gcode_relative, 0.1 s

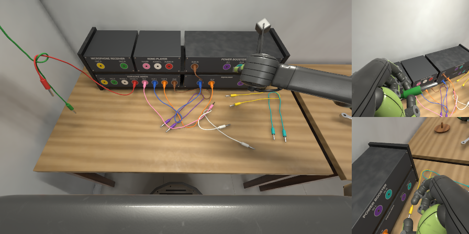R 523 -242 269, 71 23 -67, 17 -97 -17, 14, tips 17 27 106, 17 68 108, 6 44 74, -10 40 66, -22 39 59. L 430 368 584, -11 -66 -74, -98 18 -1, 0, tips 19 -37 105, 18 -57 108, 7 -45 63, -10 -43 56, -22 -42 50. Base. Head 0 58. Camera 91 1 640, 52 0 -85, 0 -100 0

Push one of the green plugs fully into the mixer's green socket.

T1 G91 G1 X0.0 Y0.0 Z0.0 A0.0 B0.0 C0.0 S14.3
